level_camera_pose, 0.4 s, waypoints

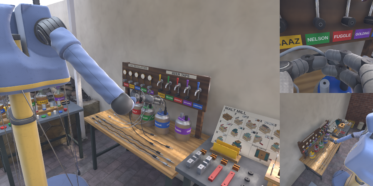R 200 541 1467, 87 23 43, 43 5 -90, 0, tips 0 -10 160, 15 7 162, -15 2 157. Base. Camera 845, 1 31 95, 100 -2 0
R550635617587523543543505410000t500500500i500500500m500500500 B500500500

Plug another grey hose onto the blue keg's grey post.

Rt500512491i500487492m500497498
